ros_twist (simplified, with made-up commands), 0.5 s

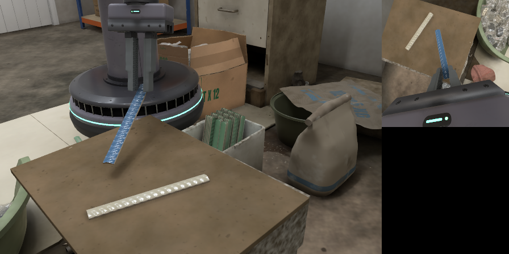R 397 -242 411, 17 -25 -95, -85 -52 -2, 19. Camera 935 -594 653, -66 58 -47, 67 74 -4

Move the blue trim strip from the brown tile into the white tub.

twist: {linear: {x: 0.114, y: -0.007, z: 0.060}, angular: {x: 0.40, y: 0.12, z: 0.20}}
gripper: {position: 0.000}
